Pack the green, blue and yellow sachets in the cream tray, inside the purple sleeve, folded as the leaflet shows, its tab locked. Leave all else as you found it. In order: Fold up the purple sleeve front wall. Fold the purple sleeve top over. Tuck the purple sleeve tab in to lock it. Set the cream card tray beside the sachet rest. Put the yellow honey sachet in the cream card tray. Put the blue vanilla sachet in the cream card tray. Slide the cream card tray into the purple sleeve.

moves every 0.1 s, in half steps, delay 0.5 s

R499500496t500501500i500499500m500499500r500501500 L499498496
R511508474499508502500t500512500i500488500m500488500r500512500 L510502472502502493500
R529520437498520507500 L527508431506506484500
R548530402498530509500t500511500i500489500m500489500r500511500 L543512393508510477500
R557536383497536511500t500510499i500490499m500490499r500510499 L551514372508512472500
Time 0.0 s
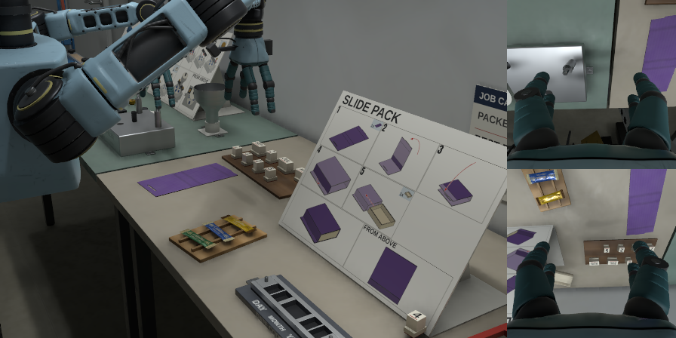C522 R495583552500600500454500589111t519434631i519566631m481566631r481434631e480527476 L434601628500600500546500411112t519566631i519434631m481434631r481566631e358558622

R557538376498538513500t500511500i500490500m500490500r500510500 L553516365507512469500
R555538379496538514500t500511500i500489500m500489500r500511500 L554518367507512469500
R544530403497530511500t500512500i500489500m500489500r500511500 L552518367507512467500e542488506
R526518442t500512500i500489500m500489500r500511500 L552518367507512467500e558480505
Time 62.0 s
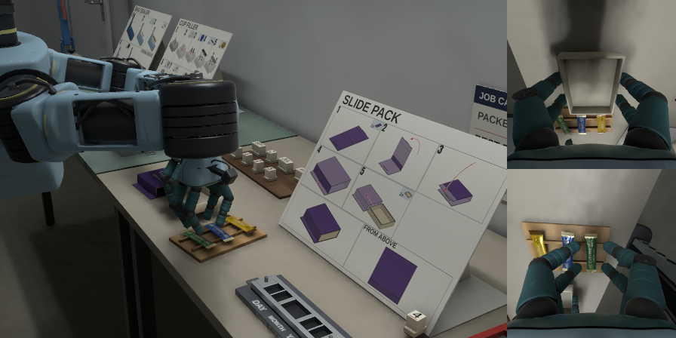C522 R474625495500600500427500432030t519477631i519524631m481523631r481477631e481553421 L466633535505600493582500558072t519543631i519455631m481456631r481544631e417585600

hold
hold
L499498502
R499498502
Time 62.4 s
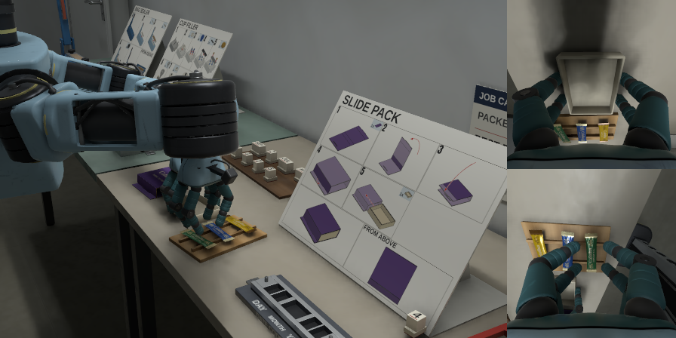C522 R474625495500600500426500432030t519477631i519524631m481523631r481477631e481553421 L466636535505600493582500558072t519543631i519455631m481456631r481544631e417586600

L499498502
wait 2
Lt500495500i500509500m500508500r500492500
Lt500498500i500503500m500503500r500497500
L498500501t500501500i500499500m500499500r500501500
Lt500503500i500497500m500497500r500503500
Lt500505500i500495500m500495500r500505500
Lt500517500i500484500m500485500r500516500
Lt500514500i500488500m500487500r500514500
Lt500509500i500492500m500492500r500509500
Li500499500
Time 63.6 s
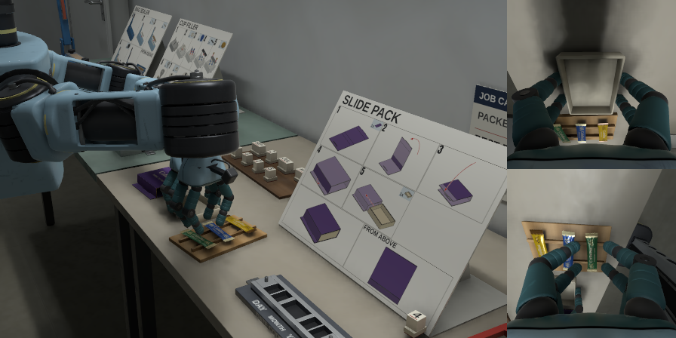C522 R474625495500600500427500432030t519477631i519524631m481523631r481477631e481553421 L466636536505600493582500558075t519544631i519453631m481454631r481545631e416586600

hold
L496492501
L497456503
L492420509
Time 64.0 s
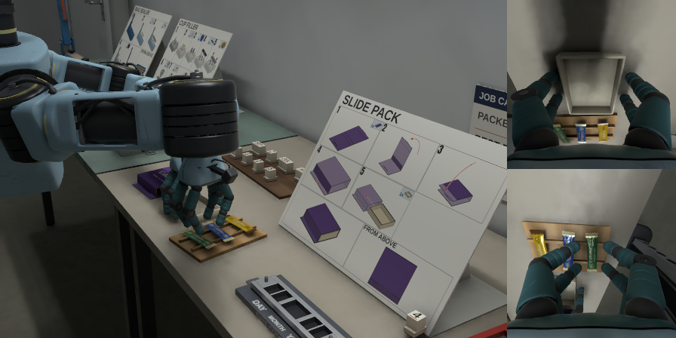C522 R474625495500600500427500432030t519477631i519524631m481523631r481477631e481553421 L466636536505600493582500558102t519559631i519441631m481442631r481558631e416586600

L476414532
L456432561500502500500e457464553
L439462589
L431482604
R496500501 L426494608498500501500
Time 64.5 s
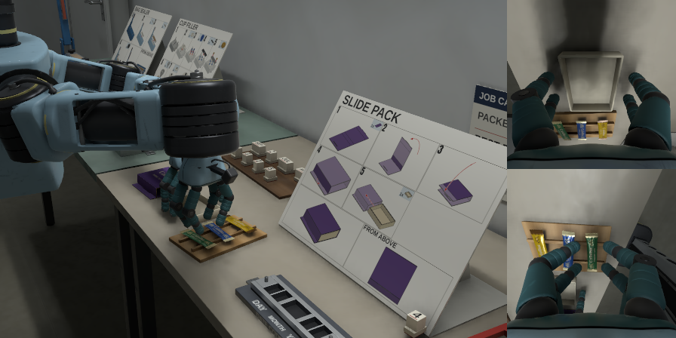C522 R474625495500600500427500432030t519477631i519524631m481523631r481477631e481553421 L465630536505600493582500558103t519559631i519441631m481441631r481559631e417584601

L426500608
L427508604
L434516593
L454514564501502502500
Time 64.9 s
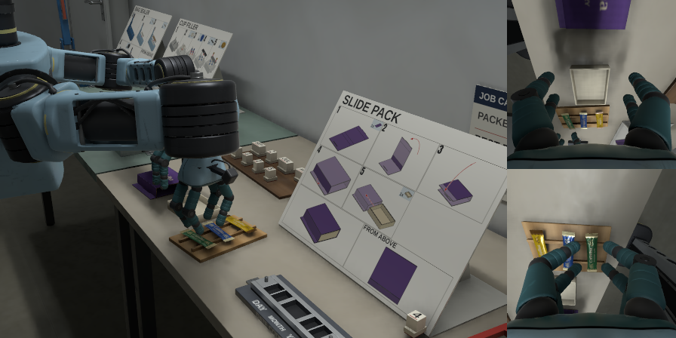C522 R474625495500600500427500432030t519477631i519524631m481523631r481477631e481552421 L457621548506600492582499557103t519559631i519441631m481441631r481559631e407579611

L475508535
hold
hold
hold
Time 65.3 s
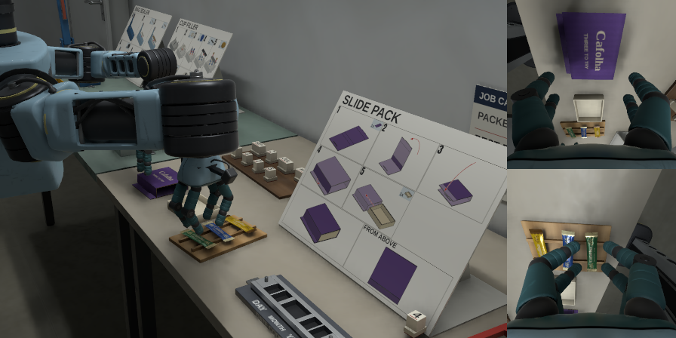C522 R474625495500600500427500432030t519477631i519524631m481523631r481477631e481553421 L446622566506599491582500557103t519559631i519441631m481441631r481559631e386577621

L498500499
hold
hold
L499500496
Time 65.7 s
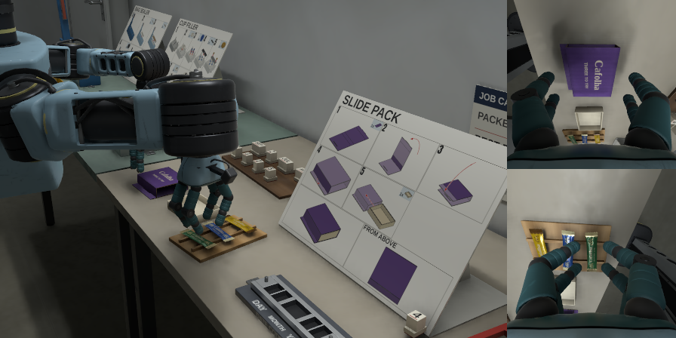C522 R474625495500600500426500432030t519477631i519524631m481523631r481477631e481553421 L443623570506599491582500557103t519559631i519441631m481441631r481559631e381576622

hold
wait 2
R497522497
R497544497
R497554497
